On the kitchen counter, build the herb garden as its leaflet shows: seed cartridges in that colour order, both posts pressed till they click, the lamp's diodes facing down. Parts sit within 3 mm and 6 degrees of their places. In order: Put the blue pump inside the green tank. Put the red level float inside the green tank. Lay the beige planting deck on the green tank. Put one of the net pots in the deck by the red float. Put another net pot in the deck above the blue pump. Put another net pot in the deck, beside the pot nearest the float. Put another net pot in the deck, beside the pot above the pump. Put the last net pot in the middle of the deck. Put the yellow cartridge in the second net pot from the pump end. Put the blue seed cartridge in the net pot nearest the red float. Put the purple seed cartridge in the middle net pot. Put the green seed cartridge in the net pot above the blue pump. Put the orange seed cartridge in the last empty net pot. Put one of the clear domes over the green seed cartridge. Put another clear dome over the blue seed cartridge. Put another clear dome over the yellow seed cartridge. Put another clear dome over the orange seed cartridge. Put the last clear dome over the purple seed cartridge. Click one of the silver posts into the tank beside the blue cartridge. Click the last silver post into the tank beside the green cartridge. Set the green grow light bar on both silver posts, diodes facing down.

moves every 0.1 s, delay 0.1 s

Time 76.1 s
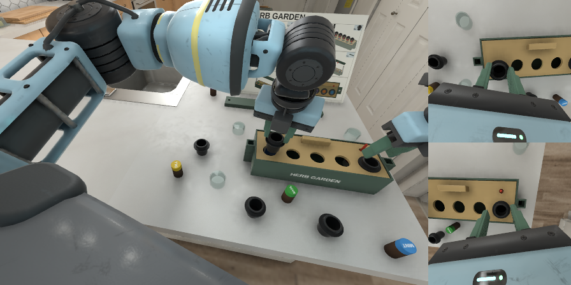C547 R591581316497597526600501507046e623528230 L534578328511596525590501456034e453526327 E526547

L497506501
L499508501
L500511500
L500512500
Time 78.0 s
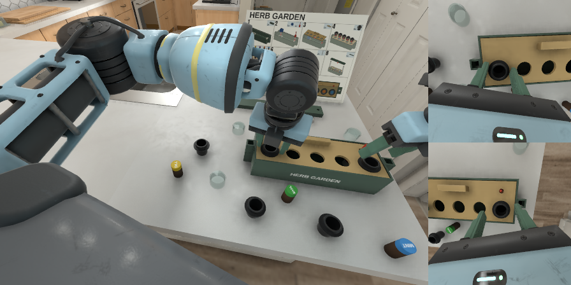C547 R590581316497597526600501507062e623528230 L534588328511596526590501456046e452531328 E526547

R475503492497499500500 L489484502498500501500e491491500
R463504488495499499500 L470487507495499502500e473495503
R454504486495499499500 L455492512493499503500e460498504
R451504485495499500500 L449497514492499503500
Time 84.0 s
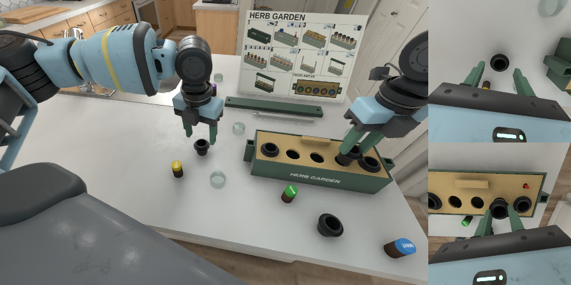C547 R577580317500600500600500507034e611526247 L488593340500600500591500459062e412536327 E526547

R500512500 L500508500
R500513500 L500508500
R500513500 L500508500
R500510500 L500507500
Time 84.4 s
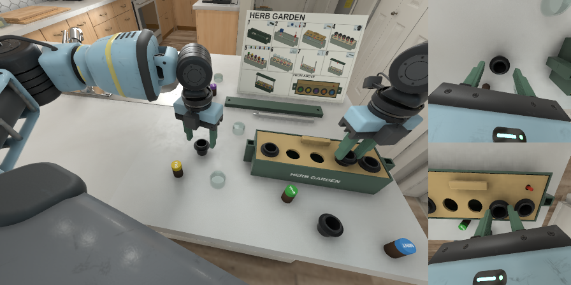C547 R576585317500600500600500507034e611529247 L488597340500600500591500459062e412538327 E526547

R500506500 L500504500
R500503500 L500502500
hold
hold
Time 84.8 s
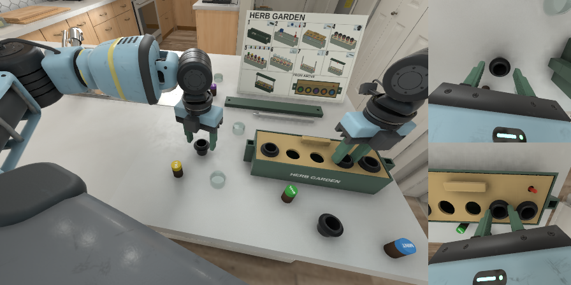C547 R576588317500600501600500507034e612530247 L488599340500600500591500459062e412539327 E526547

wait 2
R500501500500500500512 L500500500500500500460
L500500500500500500460
L500500500500500500460
L500499500500500500460
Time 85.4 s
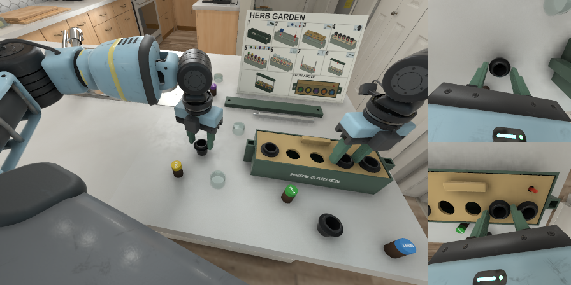C547 R576589317500600500600500507046e612530247 L488599340500600500591500458041e412539327 E526547

hold
hold
R500496500 L500495500
R500489500 L500486500
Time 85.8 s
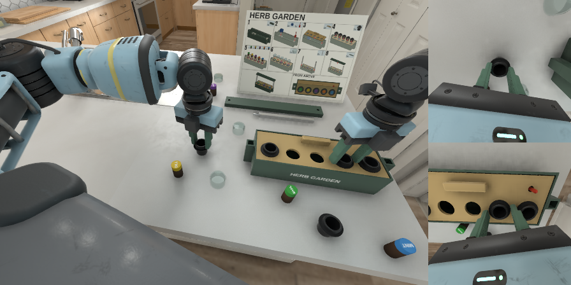C547 R576589317500600501600500507046e612530247 L488599340500600500591500458034e412539327 E526547

R505481495 L503472499e501484499
R512476487 L507460498
R519473478 L518457495
R523475472e518486471 L530464491
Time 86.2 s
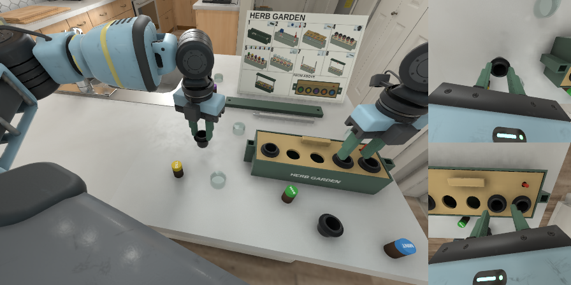C547 R579581315500600501600500507046e614527244 L490587339500600500591500459034e414533327 E526547

R522479474 L540475489
R517486480 L546487487500501500500e544488504
R510492489 L550495487
R503497496 L550498487500501500500
